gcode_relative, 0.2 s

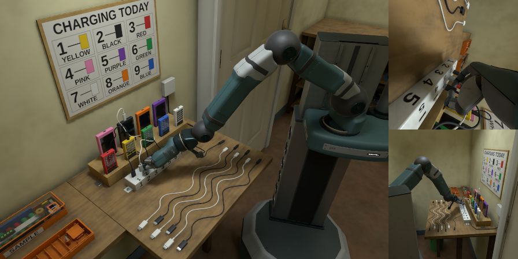R 298 -662 56, -29 -80 -52, 95 -32 -4, 4, tips 18 33 107, 18 58 109, 7 45 64. Base. Camera 1011 -327 749, -79 -18 -59, -22 98 0

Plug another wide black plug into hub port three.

G91 G1 X0.0 Y0.0 Z0.0 A0.0 B0.0 C0.0 S0.0
M100 (thumb) 0.5 3.5 -2.5
M100 (index) 0.4 -4.9 -2.4
M100 (middle) 0.0 -0.1 -1.0
